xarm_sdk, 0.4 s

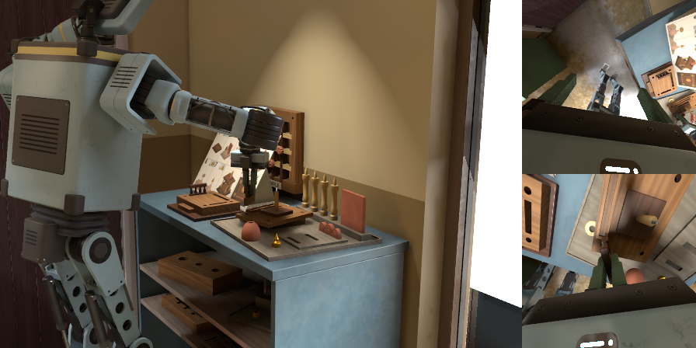R 349 -341 123, -1 0 -100, 29 -96 0, 10. L 334 293 421, 0 0 -100, 46 -89 0, 110. Base. Camera -1262 -1600 610, 78 59 -21, 60 -80 0
right.set_servo_cartesian([349.4, -341.0, 123.2, -179.8, 0.3, 16.7])
right.set_gripper_position(80)
left.set_servo_cartesian([334.1, 293.3, 421.3, 179.8, 0.0, 27.5])
left.set_gripper_position(850)
base.move(0.0, 0.0, 0.0)

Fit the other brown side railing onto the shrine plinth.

right.set_servo_cartesian([366.7, -261.3, 127.5, -179.9, 0.2, -0.4])
right.set_gripper_position(0)
left.set_servo_cartesian([334.1, 293.4, 421.6, 179.8, 0.0, 27.5])
